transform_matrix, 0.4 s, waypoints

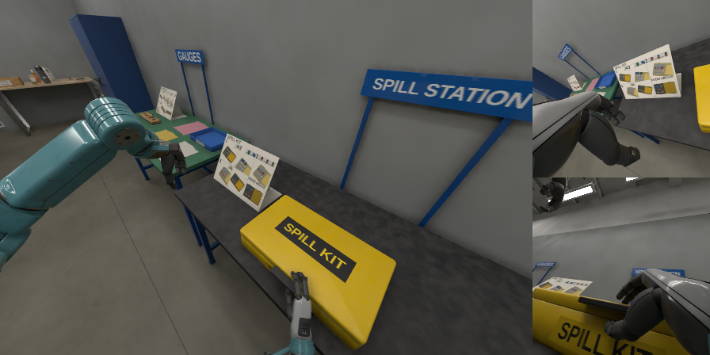R 378 -21 86, 91 29 -31, 39 -26 88, 43, tips 15 18 124, 21 77 125, 4 75 125. L 476 339 393, 0 0 -100, -97 -26 0, 55, tips 15 -12 124, 21 -82 125, 4 -82 125. Base. Camera 115 15 702, 79 14 -60, 17 -99 0
right matrix: -0.171 0.388 0.906 0.378 0.921 -0.263 0.287 -0.021 0.350 0.883 -0.312 0.086; gripper: 0.043; thumb: 0.015 0.018 0.124; index: 0.021 0.077 0.125; middle: 0.004 0.075 0.125
left matrix: 0.255 -0.967 -0.001 0.476 -0.967 -0.255 -0.003 0.339 0.003 0.002 -1.000 0.393; gripper: 0.055; thumb: 0.015 -0.012 0.124; index: 0.021 -0.082 0.125; middle: 0.004 -0.082 0.125
base: 0.000 0.000 0.000

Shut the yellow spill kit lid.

right matrix: -0.161 0.413 0.896 0.347 0.919 -0.268 0.289 -0.038 0.360 0.870 -0.336 0.088; gripper: 0.094; thumb: 0.015 -0.010 0.124; index: 0.021 0.102 0.125; middle: 0.004 0.104 0.125
left matrix: 0.255 -0.967 -0.001 0.476 -0.967 -0.255 -0.003 0.338 0.003 0.002 -1.000 0.393; gripper: 0.096; thumb: 0.015 0.013 0.124; index: 0.021 -0.102 0.126; middle: 0.004 -0.107 0.126
